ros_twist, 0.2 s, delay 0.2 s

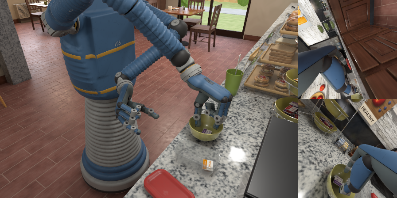R 839 -207 79, 20 -22 -96, 98 5 19, 41, tips 26 4 197, 32 79 199, 9 65 103, -18 60 95. L 555 -302 26, 97 -2 -24, 2 100 0, 76, tips 26 -5 198, 26 -144 200, 11 -70 120, -18 -65 106. Camera 1013 -936 632, -49 70 -52, 82 57 -1

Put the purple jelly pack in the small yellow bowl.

right_twist: {linear: {x: -0.166, y: -0.019, z: 0.119}, angular: {x: 0.00, y: 0.00, z: 0.00}}
right_gripper: {position: 0.035}
right_thumb: {thumb_x: 0.000, thumb_y: 0.000, thumb_z: 0.000}
right_index: {index_x: 0.000, index_y: 0.000, index_z: 0.000}
right_middle: {middle_x: 0.000, middle_y: 0.000, middle_z: 0.000}
right_ring: {ring_x: 0.000, ring_y: 0.000, ring_z: 0.000}
left_twist: {linear: {x: 0.000, y: 0.000, z: 0.000}, angular: {x: 0.00, y: 0.00, z: 0.00}}
left_gripper: {position: 0.076}
left_thumb: {thumb_x: 0.000, thumb_y: 0.000, thumb_z: 0.000}
left_index: {index_x: 0.000, index_y: 0.000, index_z: 0.000}
left_middle: {middle_x: 0.000, middle_y: 0.000, middle_z: 0.000}
left_ring: {ring_x: 0.000, ring_y: 0.000, ring_z: 0.000}
